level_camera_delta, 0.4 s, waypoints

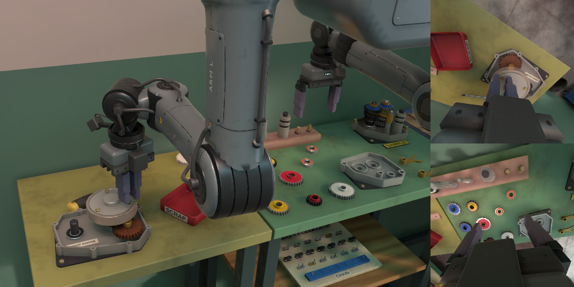R 292 526 1129, 0 100 0, 91 0 41, 94. L -145 580 791, 0 100 0, -73 0 -69, 14. Base. Camera 682, 3 50 87, 100 -5 0

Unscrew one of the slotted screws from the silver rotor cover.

R500500500 L501500500500599500500 B500500500
